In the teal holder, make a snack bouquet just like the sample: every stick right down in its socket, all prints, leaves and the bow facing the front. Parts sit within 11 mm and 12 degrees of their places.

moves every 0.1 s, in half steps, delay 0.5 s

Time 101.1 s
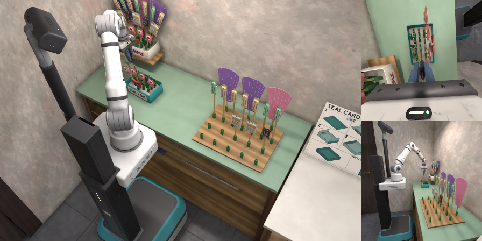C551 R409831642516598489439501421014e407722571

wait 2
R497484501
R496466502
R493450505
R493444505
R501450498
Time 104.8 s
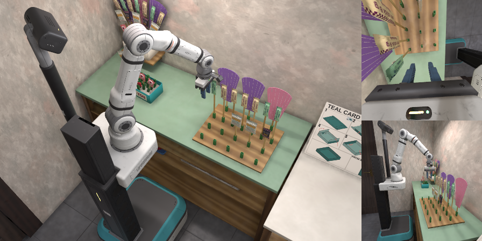C551 R515822555504600498443501418034e446705524

R580512442502500501500
R561512459
R540510475500500500500
R519506488
hold
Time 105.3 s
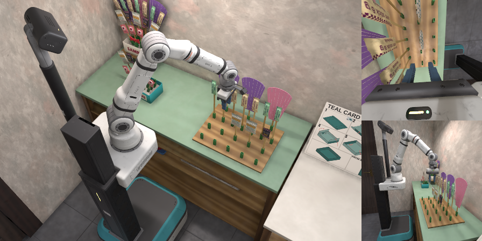C551 R538824537501600500444500417034e462712519

hold
hold
R502508501
R502518501
R502534501
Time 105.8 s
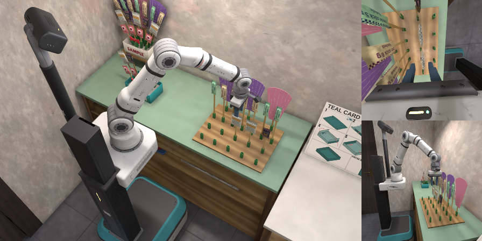C551 R550826529500600500444501417034e472718516

R502542501
R500548500
R500546500
R500538500
R500526500
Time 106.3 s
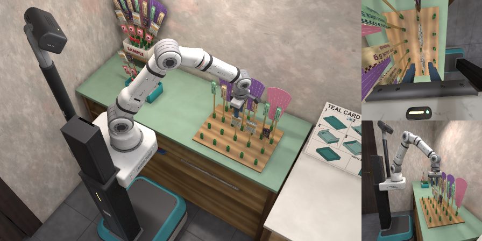C551 R550829530501600500444501417034e473719516

R500512500
hold
hold
R500500500500500500475
hold
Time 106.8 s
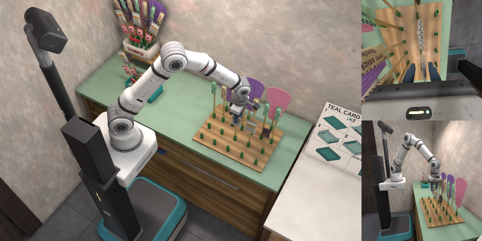C551 R550840530500600500444500417034e478723517

hold
hold
hold
hold
R500500500500500500496
hold
